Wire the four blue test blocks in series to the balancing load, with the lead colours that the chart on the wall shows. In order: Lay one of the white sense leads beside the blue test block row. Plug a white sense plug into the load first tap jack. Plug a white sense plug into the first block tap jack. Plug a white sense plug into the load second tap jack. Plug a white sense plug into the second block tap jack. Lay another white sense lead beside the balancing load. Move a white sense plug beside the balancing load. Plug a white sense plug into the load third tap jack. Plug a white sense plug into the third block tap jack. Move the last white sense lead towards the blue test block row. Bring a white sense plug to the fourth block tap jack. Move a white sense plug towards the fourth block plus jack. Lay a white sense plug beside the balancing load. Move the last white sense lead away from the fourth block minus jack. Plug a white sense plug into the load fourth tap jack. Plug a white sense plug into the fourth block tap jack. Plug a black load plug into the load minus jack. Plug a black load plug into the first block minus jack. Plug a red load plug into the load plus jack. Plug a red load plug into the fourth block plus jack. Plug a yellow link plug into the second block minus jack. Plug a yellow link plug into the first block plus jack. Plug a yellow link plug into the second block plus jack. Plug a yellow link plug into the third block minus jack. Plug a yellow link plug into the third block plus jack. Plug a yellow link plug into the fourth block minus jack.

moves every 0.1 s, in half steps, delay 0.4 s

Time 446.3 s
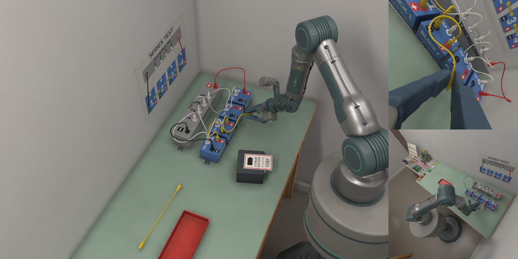C549 R535833570432562539504450586007e584700524

R460478513474490568500
R458494511483486554500
R460510511493486537500
R468526507
R476534505501498506500
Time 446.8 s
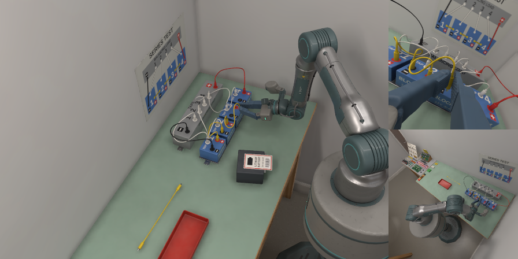C549 R525825573407519532530487595007e590718534

R487522501
hold
hold
hold
R500504498
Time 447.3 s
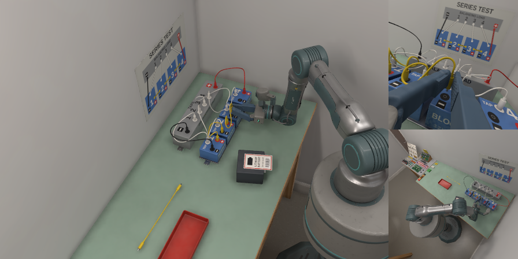C549 R517830576403499524524499597007e587739537

R499512498
R501516496
R501512496
R500506498
hold
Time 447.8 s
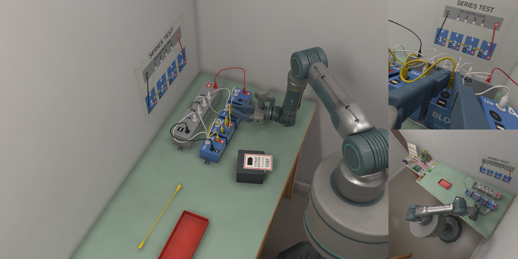C549 R517832576403499524524499597007e586741537

R501500496
hold
hold
R501502496
R501506496
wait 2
R500500498
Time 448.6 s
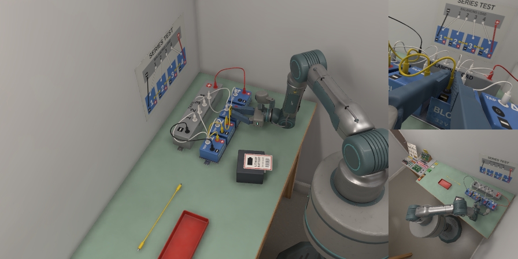C549 R517834576403499524524499597007e586744537

R500498498500500498511
R500496498
hold
R501496496500500500500
R499496498499500498500
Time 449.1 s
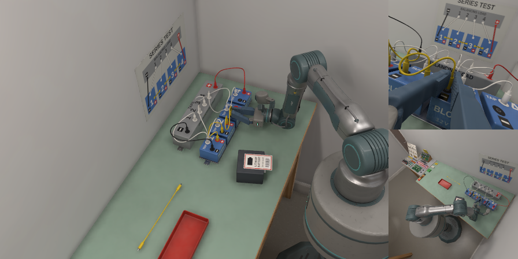C549 R517835576403499524524499597007e586745537

R492496500493500476500
R485494503488500454500
R487492501487500443500
R496498499487498443500
R501500496490498463500
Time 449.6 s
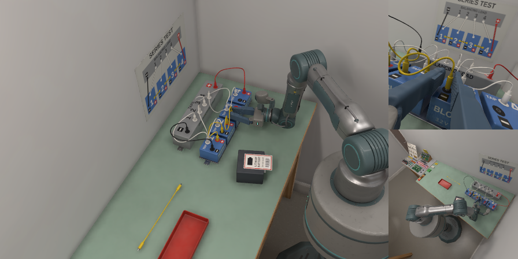C549 R516835576403501524524499597018e586744537

R503498497495500485482
hold
hold
hold
hold
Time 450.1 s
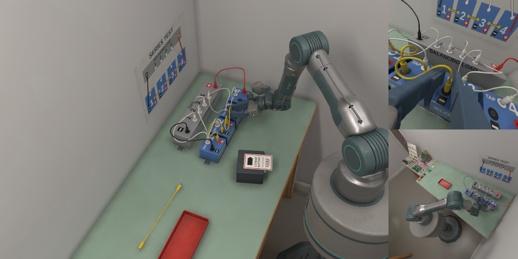C549 R514835577412541522524500597018e583720532

hold
R499504496
R499510496
R499516496
R499518496500500498500
R499518496
R501516496
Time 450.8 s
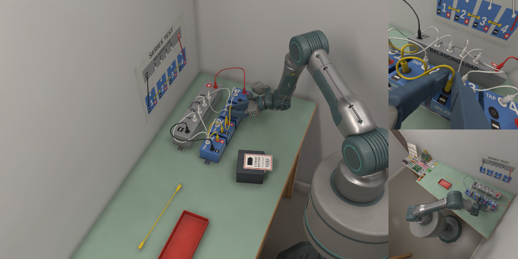C549 R514835577412542522524500597010e582719532

hold
R501516496
hold
hold
R501510496
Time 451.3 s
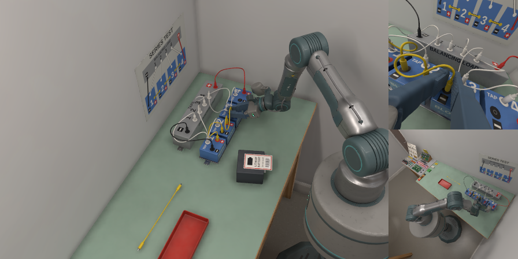C549 R514836577412541522524499597010e582721532

R501504496
R501500496
R501494496
hold
hold
hold
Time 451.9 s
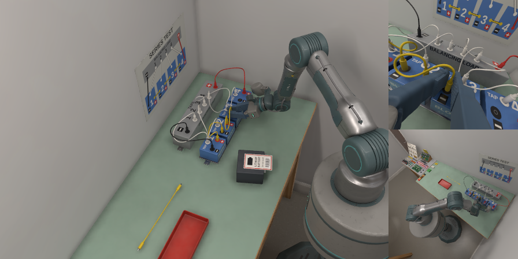C549 R514836577412542522524499597010e582721532

hold
hold
R503490497
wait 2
R503492495500500500512
R503494497
hold
R503498497
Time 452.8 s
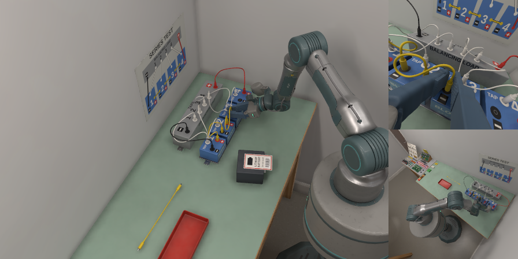C549 R514836577412542522524499597010e582720532

R511492496
R526486496
R539476493
R548470487
R550462479
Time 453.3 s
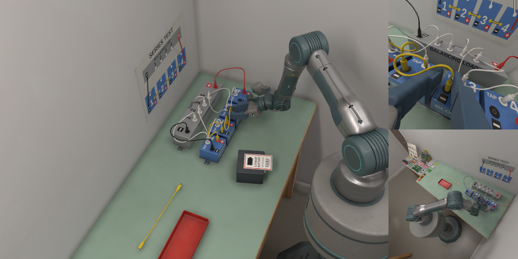C549 R515836577412542522524499597022e582720532

R551458469496502499504
R541460438491500494500
R527466406489496485500
R493476383493486476500
R460486375500474467500
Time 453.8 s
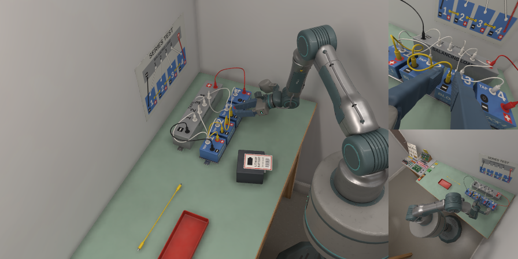C549 R524830575412542522524499597022e589713532

R437496376507464463500
R430498379514460460500
R429498384519456461500
R426496386523454464500
R423498391526454467500
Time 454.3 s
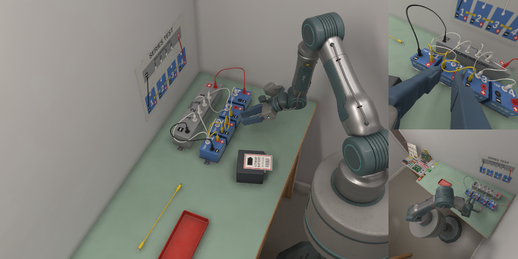C549 R527823552419557513517501599026e587695522

R423500393528454468500
R422502397530456470500
R419502401533456475500
R416508404534456477500
R413514409534458479500
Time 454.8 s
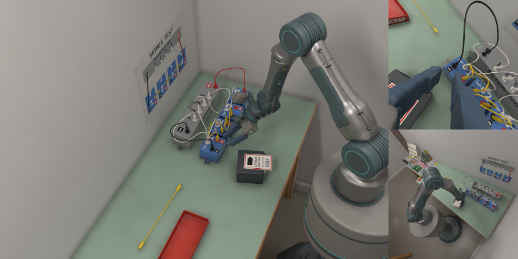C549 R508823523440580499477483596026e566682500

R409524417536462480500
R405534426535466484500
R405550442529472489500
R411562460522480493500
R427568480513488497500
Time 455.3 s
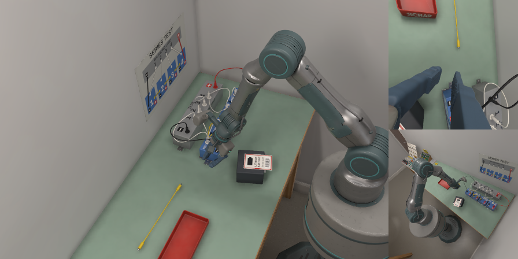C549 R486825498460591505437468571026e548681475

R444564493506494501500
R464554504
R480542506
R493524504498500501500
hold
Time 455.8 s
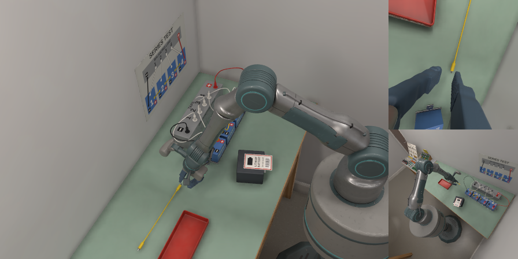C549 R462839484468593519420462547026e530697460

hold
hold
hold
hold
R507500504
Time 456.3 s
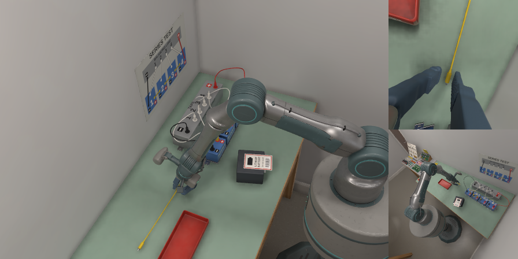C549 R456849484467592519420462546026e524707460

R507502504
hold
R506498501
hold
hold
R501510502500500500492
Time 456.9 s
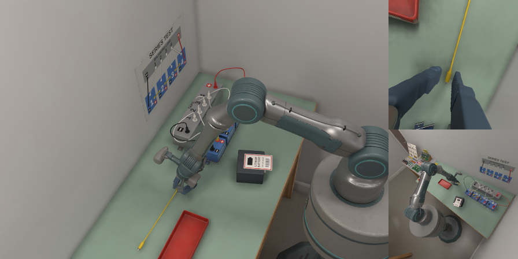C549 R456849485467592519420462546026e525708461

R499522506500498500500
R496528507
R499526506500500500495
R497524503
R500524502
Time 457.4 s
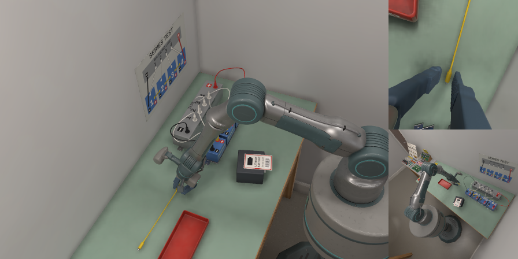C549 R456851485467592519420462546021e524708461

R501514502
R500512502
R500512502501500502496
hold
hold
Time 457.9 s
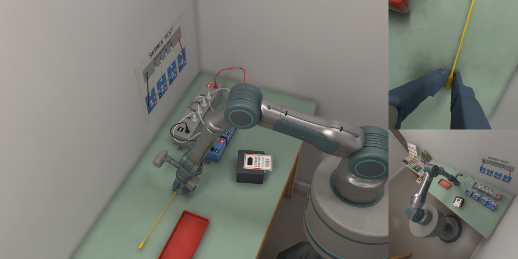C549 R455856486467593518419462546012e522715462

R500512502500500500500
hold
hold
R507482504
R519454509499500498500
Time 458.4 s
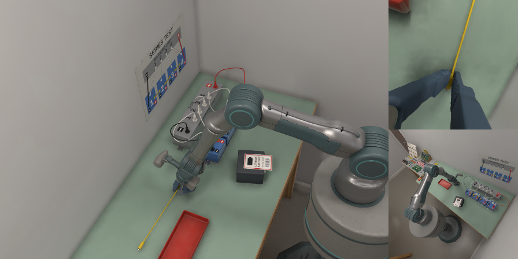C549 R455856486466592519420461545008e522715462

R542422522
R572412534498500500500
R596420547497506497500
R612438555495514495500
R623454560493522496500
R627464561488526499500
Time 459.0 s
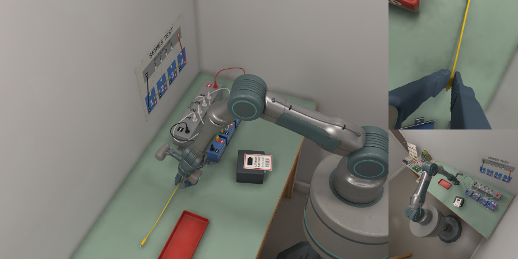C549 R459846490467593518419462546008e526707464

R629472564483530502500
R629478564480534506500
R627482561475540510500
R625486561474544514500
R625488563473546518500
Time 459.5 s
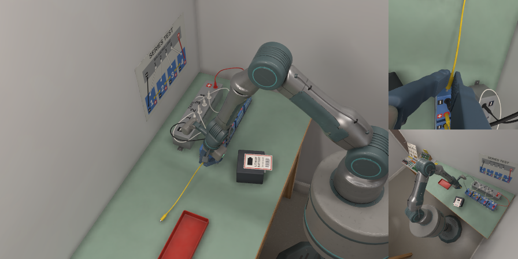C549 R487832505471594516427467560008e541687474

R621490564475550521500
R618490565476552523500
R616492567480552524500
R615492569482552524500
R613494568485552527500
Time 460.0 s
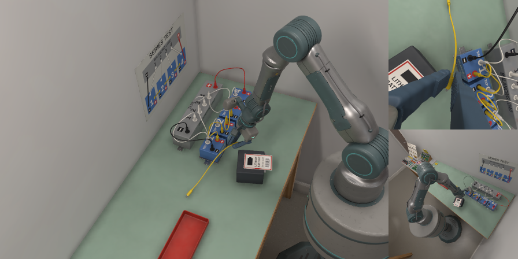C549 R519828522463593507459477588008e562679492

R615494570489554528500
R614494572493554529500
R615492577497554530500
R615492577501552531500
R614490583505550530500
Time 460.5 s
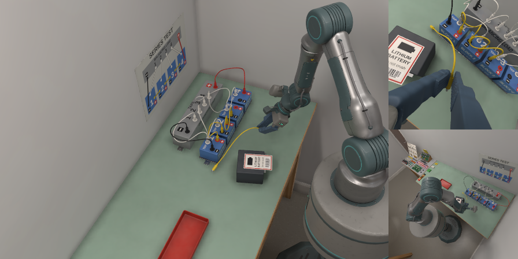C549 R549826540446583513508490599008e588680511

R611492586510546529500
R607492593516544528500
R594490596520538527500
R550488602525526526500
R495488600527512525500
